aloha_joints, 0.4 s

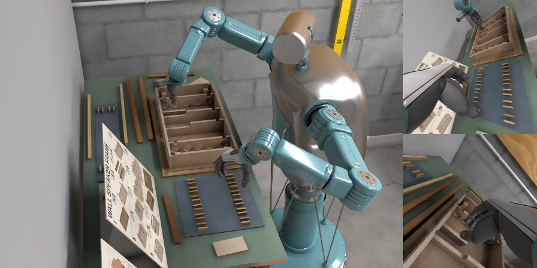R joints 129 25 -120 94 96 -106 150, 527 -238 108, -1 -3 -100, -1 -100 3, 20, tips 15 30 124, 21 64 125, 4 64 126. L joints 124 88 -90 120 112 -73 -16, 420 330 173, 0 0 -100, -64 77 0, 66, tips 15 -7 125, 21 -87 126, 4 -87 125. Torso joints 217. Base. Camera 732 1405 1197, -15 -78 -61, -98 19 1
[2.158, 1.541, -1.568, 2.092, 1.956, -1.270, -0.286, 0.68, 0.015, -0.007, 0.125, 0.021, -0.087, 0.126, 0.004, -0.087, 0.125, 2.250, 0.432, -2.095, 1.644, 1.668, -1.846, 2.619, 0.21, 0.015, 0.030, 0.124, 0.021, 0.064, 0.125, 0.004, 0.064, 0.126, 0.217, 0.000, 0.000, 0.000]

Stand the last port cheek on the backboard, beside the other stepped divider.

[2.160, 1.536, -1.567, 2.096, 1.953, -1.270, -0.276, 0.69, 0.015, -0.007, 0.125, 0.021, -0.087, 0.126, 0.004, -0.088, 0.125, 2.250, 0.439, -2.097, 1.647, 1.665, -1.844, 2.617, 0.20, 0.016, 0.030, 0.124, 0.021, 0.064, 0.125, 0.004, 0.064, 0.126, 0.218, 0.000, -0.034, -0.002]
